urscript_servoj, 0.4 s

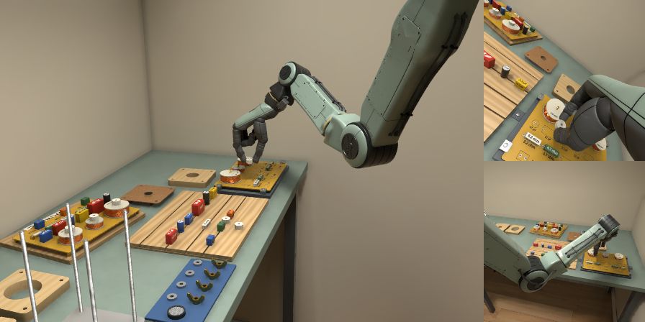R joints 42 21 93 27 -89 -43, 579 -302 96, 0 1 -100, 99 13 0, 5, tips 20 39 149, 21 74 151, 8 53 80, -13 49 72. Torso joints 669. Camera 57 906 503, 39 -87 -30, -91 -41 -1
servoj([0.7282, 0.3744, 1.6238, 0.4775, -1.5529, -0.7579])
rq_move(243)
set_thumb([0.020, 0.039, 0.149])
set_index([0.021, 0.074, 0.151])
set_middle([0.008, 0.053, 0.080])
set_ring([-0.013, 0.049, 0.072])
set_torso([0.669])

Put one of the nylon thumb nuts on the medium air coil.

servoj([0.7809, 0.5956, 1.2520, 0.5027, -1.4346, -0.8762])
rq_move(255)
set_thumb([0.020, 0.045, 0.147])
set_index([0.022, 0.068, 0.149])
